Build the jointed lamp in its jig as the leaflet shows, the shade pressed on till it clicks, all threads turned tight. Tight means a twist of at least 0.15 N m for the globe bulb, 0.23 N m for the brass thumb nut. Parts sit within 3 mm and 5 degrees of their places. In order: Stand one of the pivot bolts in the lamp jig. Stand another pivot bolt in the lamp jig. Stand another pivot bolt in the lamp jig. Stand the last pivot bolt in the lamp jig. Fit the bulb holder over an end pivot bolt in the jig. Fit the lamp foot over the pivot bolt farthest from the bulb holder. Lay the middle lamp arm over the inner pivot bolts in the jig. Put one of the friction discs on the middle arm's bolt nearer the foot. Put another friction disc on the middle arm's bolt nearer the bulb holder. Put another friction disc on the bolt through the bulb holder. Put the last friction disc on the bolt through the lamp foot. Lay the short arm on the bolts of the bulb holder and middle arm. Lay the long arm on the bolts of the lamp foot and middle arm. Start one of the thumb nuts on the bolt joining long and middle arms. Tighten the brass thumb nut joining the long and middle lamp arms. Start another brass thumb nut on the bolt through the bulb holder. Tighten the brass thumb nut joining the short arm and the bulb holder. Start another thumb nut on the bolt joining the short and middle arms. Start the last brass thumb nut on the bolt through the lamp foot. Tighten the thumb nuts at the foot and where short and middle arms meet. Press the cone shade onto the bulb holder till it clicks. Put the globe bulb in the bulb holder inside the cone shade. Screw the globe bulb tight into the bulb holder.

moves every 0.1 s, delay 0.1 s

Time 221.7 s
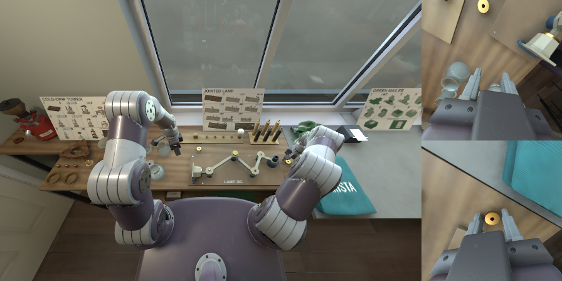C554 R622707356500600500566500424029e592599319 L451675357500600500537500407045e451561314 E500554

R499499499
hold
hold
hold
R499491499500496500500
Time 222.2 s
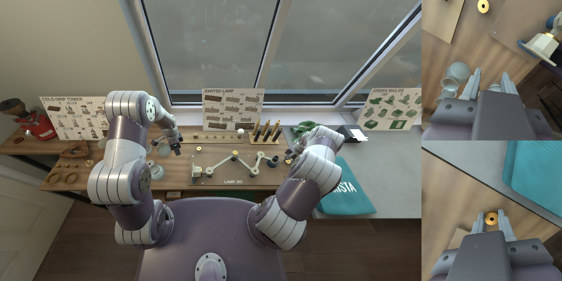C554 R622707356500600500566500424029e592599319 L451675357500600500537500407045e451561314 E500554

R499482499500490500500
R497472499500476500500
R495465499500462500500
R491461500500454500500
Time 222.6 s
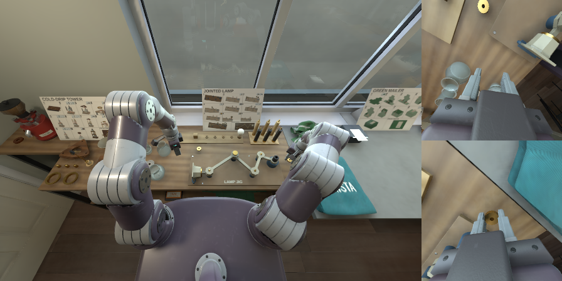C554 R621697356500600501587500451029e590590317 L451675357500600500537500407045e451561314 E500554

R486461500499451500500
R480463500499450500500
R475467500500449500500
R469472500500449500500
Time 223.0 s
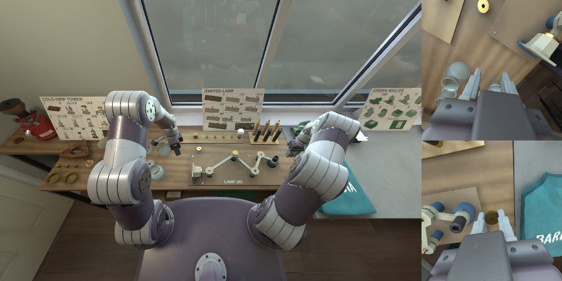C554 R613682356500600501597499522029e584577315 L451675357500600500537500407045e451561314 E500554

R465477500499449500500
R463482500499449500500
R461486500499449501500
R459490500499449501500
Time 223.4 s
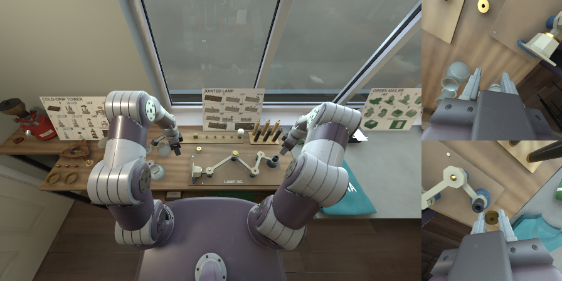C554 R598674357500600500556500583029e574568313 L451675357500600500537500407045e451561314 E500554

R459493500500449500500
R459497500500450500500
R460502500500450501500
R465511500500451501500
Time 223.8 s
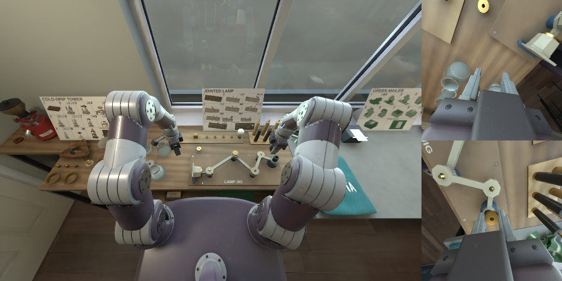C554 R581673357501600500485500599029e565564313 L451675357500600500537500407045e451561314 E500554

R472518500500455500500
R483519499500465500500
R493515499500477501500
R498508499500489501500
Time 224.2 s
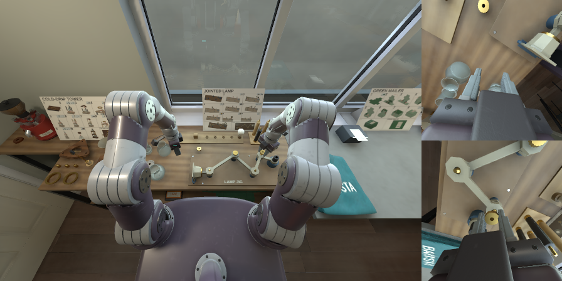C554 R573681357500600500437500578029e562568316 L451675357500600500537500407045e451561314 E500554

hold
hold
hold
R501500502
R503502504
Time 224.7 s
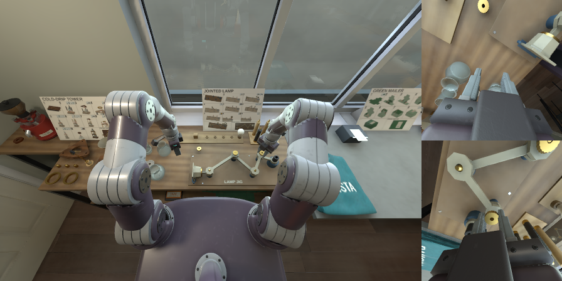C554 R573682357500600500435500576029e562569317 L451675357500600500537500407045e451561314 E500554

R504503505501499500500
R503503504
hold
R500500499
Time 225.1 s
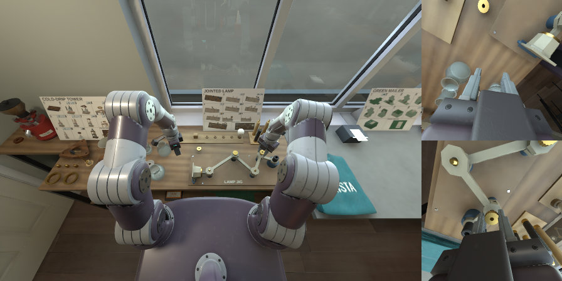C554 R574683359500600500435500576029e563571318 L451675357500600500537500407045e451561314 E500554

hold
R500499499
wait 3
R500499499
hold
hold
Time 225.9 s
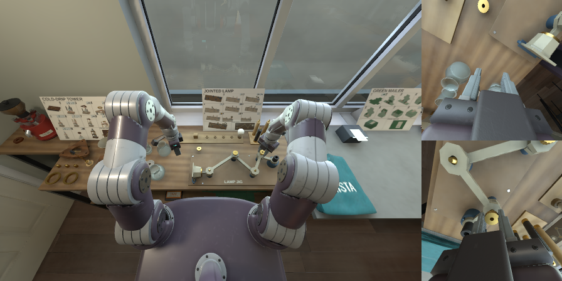C554 R575684359500600501435499576029e563571318 L451675357500600500537500407045e451561314 E500554

hold
R500501499
R500503499
R500504499
R499504499
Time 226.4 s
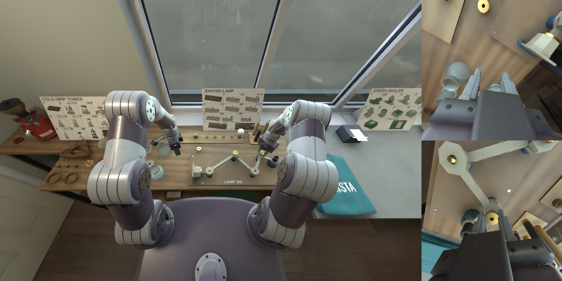C554 R575685359500600501435499576029e563572319 L451675357500600500537500407045e451561314 E500554

R499504499
R500503499
R500503499499501500500
R500499499500500500500
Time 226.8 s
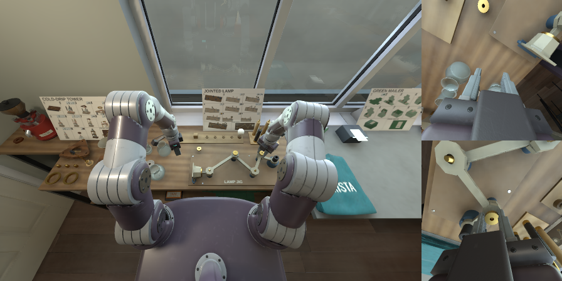C554 R575686360500600500435500576029e564573320 L451675357500600500537500407045e451561315 E500554

hold
R500499499500500500500
hold
hold
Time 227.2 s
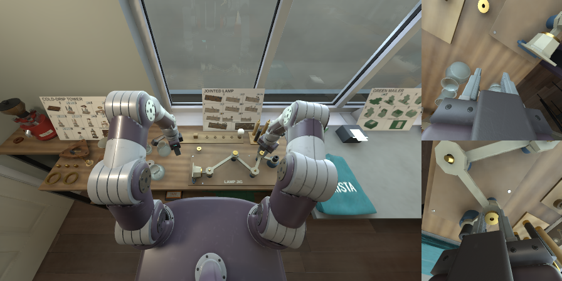C554 R575686359500600500435500576029e564573320 L451675357500600500537500407045e451561314 E500554

hold
R500501498
R500503498500504500500
R500503498500524500500
R500503498500544500500
R500503498500554500500
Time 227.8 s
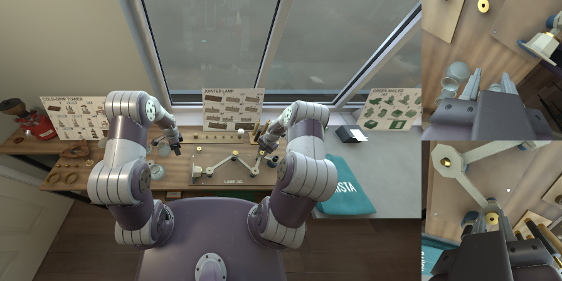C554 R575686360500600501454499589029e564573320 L451675357500600500537500407045e452561315 E500554

R500503499499557500500
R500503499499557500500
R500503499500557500500
R500503498501557500500
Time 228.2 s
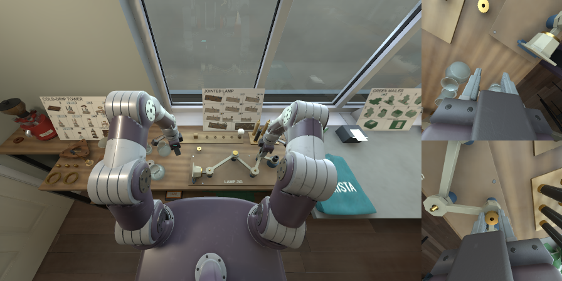C554 R575686360500600500535500594029e564573320 L451675357500600500537500407045e452561315 E500554

R500503499500557500500
R500503499500557500500
R500503499500556500500
R500503499501556500500
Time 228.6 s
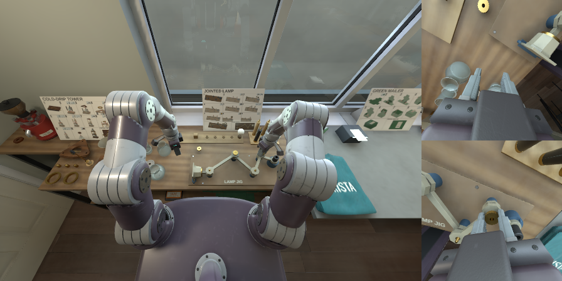C554 R575686359500600500593500537029e564573320 L451675357500600500537500407045e452561315 E500554

R500503499501557500500
R500503499500557500500
R500503499500557500500
R500503499501557500500
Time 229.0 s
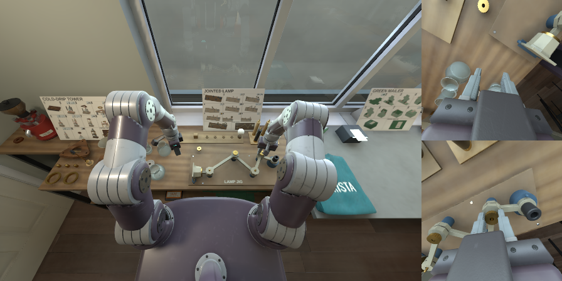C554 R575686360500600500590500456029e564573321 L451675357500600500537500407045e452561315 E500554

R500503499501557500500
R501503499500557500500
R501503499500557500500
R500503499501556500500
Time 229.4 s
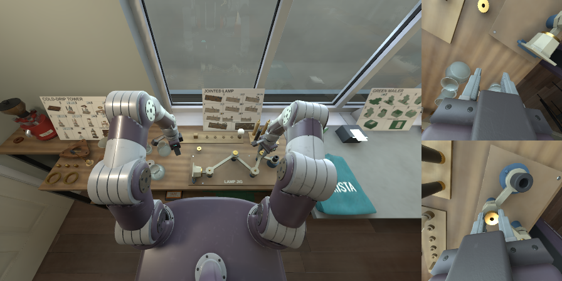C554 R575686360500600500528500404029e564573321 L451675357500600500537500407045e452561315 E500554

R500503498501557500500
R500503498501557500500
R500503499500557500500
R500503499500557500500
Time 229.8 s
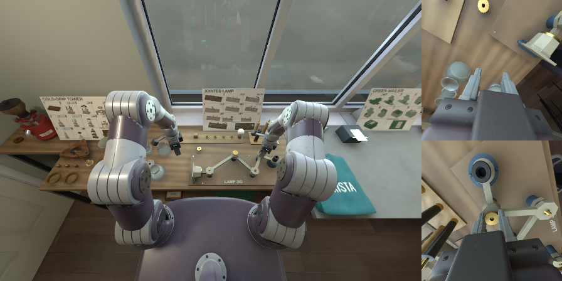C554 R575686360500600500447500415029e564573320 L451675357500600500537500407045e451561315 E500554

R500502498500557500500
R500502498501556500500
R500501498500553500500
R500501498500534500500
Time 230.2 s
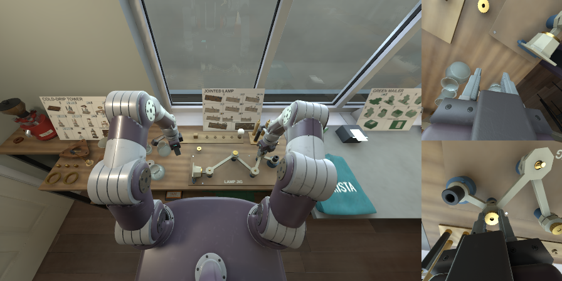C554 R575686359500600500402500481029e564573320 L451675357500600500537500407045e451561315 E500554

R500501499500513500500
hold
hold
R500499499
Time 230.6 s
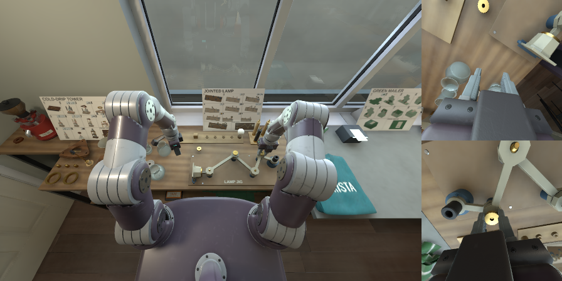C554 R575686359500600500400500501029e564573320 L451675357500600500537500407045e451561314 E500554

hold
hold
hold
R500500499500500500510
R500501498500496499500
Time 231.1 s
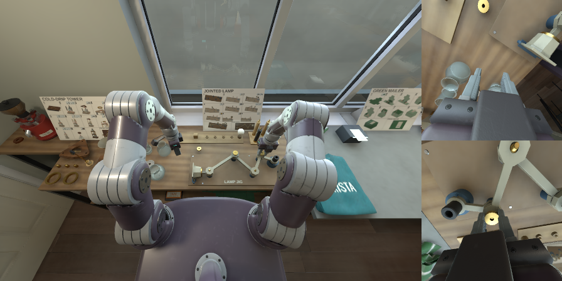C554 R575686359500600500400500501030e564573320 L451675357500600500537500407045e451561314 E500554

R500501498500478499500
R500500499500458500500
R500499499500448500500
R499499499500446500500
